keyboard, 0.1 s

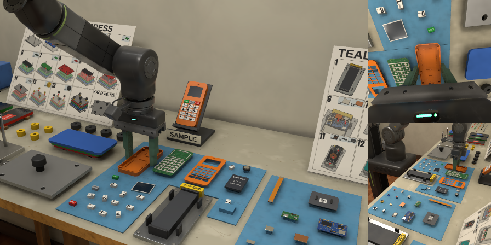R -97 440 801, 0 100 1, -90 0 44, 55. Camera 454, 0 40 92, 100 -1 0

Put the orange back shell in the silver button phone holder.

> r3 x10
